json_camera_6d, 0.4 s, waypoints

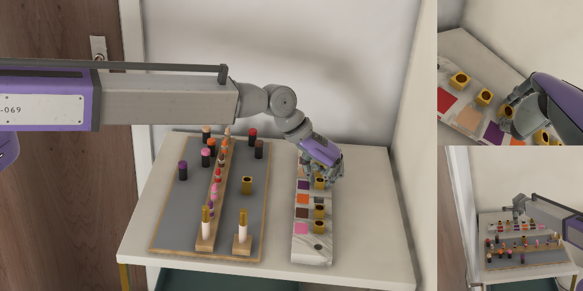R 234 77 1249, 0 84 55, 98 10 -16, 21, tips 15 28 122, 23 63 123, 6 64 123, -8 28 65, -17 31 56. Base. Camera 1619, 0 -83 -55
{"arm": {"position": [0.234, 0.077, 1.249], "rotation": [0.190, -0.540, 0.820, 0.982, 0.105, -0.158], "gripper": 0.021, "thumb": [0.015, 0.028, 0.122], "index": [0.023, 0.063, 0.123], "middle": [0.006, 0.064, 0.123], "ring": [-0.008, 0.028, 0.065], "little": [-0.017, 0.031, 0.056]}, "base": [0.000, 0.000, 0.000]}

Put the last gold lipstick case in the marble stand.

{"arm": {"position": [0.210, 0.053, 1.232], "rotation": [0.181, -0.540, 0.822, 0.983, 0.101, -0.151], "gripper": 0.034, "thumb": [0.015, 0.022, 0.122], "index": [0.023, 0.072, 0.123], "middle": [0.006, 0.071, 0.123], "ring": [-0.009, 0.030, 0.072], "little": [-0.017, 0.030, 0.064]}, "base": [0.000, 0.000, 0.000]}
